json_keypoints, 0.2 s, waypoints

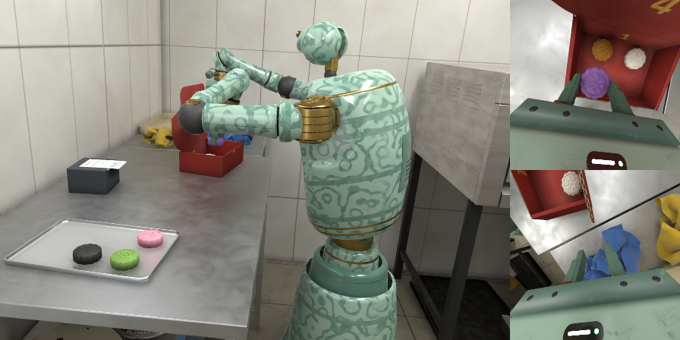R 623 -220 167, -2 21 -98, 100 9 0, 35. L 494 37 116, 30 4 -95, 8 -100 -2, 51. Base. Camera -152 1270 445, 36 -89 -30, -92 -39 5
{"right": {"points": [625.3, -245.1, 284.0, 595.5, -222.8, 166.6, 650.7, -217.8, 166.6]}, "left": {"points": [458.4, 31.7, 230.5, 496.8, 1.6, 115.3, 490.8, 72.1, 116.6]}, "base": [0.0, 0.0, 0.000]}

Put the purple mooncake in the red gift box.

{"right": {"points": [625.3, -245.1, 284.1, 595.5, -222.7, 166.8, 650.7, -217.7, 166.8]}, "left": {"points": [466.2, -21.5, 225.6, 504.7, -51.7, 110.8, 499.0, 16.5, 111.3]}}
